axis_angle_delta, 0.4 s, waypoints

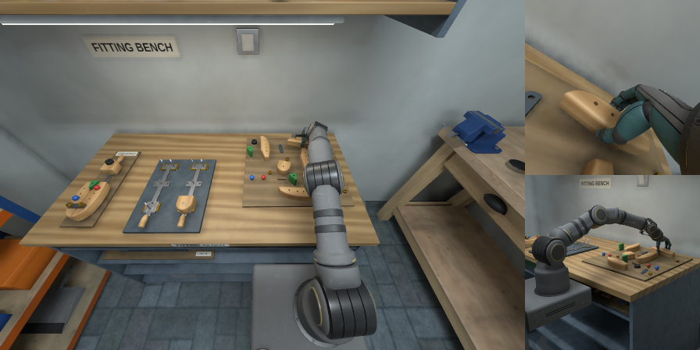R 744 -42 37, 20 12 -97, 96 -24 17, 39, tips 13 13 104, 18 63 105, 3 64 105. Base. Head 0 49. Camera 18 159 622, 65 0 -76, 0 -100 0

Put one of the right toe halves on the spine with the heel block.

position: -1.8 1.4 4.5; rotation: -0.01 0.01 -1.00 7.0; gripper: 2.4; thumb: 0.1 1.9 -0.3; index: -0.1 -1.2 -0.2; middle: 0.1 -0.7 -0.1
head: -0.4 -0.1
